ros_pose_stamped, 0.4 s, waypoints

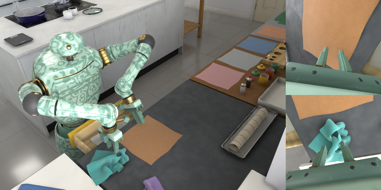R 628 -140 872, -1 -1 -100, 100 1 -1, 39. L 569 99 831, 52 1 -86, -86 -1 -52, 29. Base. Camera 1297 -563 1734, -58 55 -60, 72 69 -6
right_pose: {position: {x: 0.6283, y: -0.1398, z: 0.8722}, orientation: {x: -0.702, y: -0.712, z: 0.008, w: 0.001}}
right_gripper: {position: 0.0389}
left_pose: {position: {x: 0.5688, y: 0.0989, z: 0.8311}, orientation: {x: -0.687, y: 0.676, z: -0.188, w: 0.191}}
left_gripper: {position: 0.0293}
base: {forward: 0.0000, left: 0.0000, turn_left: 0.000}

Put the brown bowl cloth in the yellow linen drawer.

right_pose: {position: {x: 0.6425, y: -0.0549, z: 0.8502}, orientation: {x: -0.702, y: -0.712, z: 0.006, w: -0.002}}
left_pose: {position: {x: 0.6240, y: 0.1579, z: 0.8407}, orientation: {x: -0.709, y: 0.696, z: -0.080, w: 0.078}}
left_gripper: {position: 0.0338}
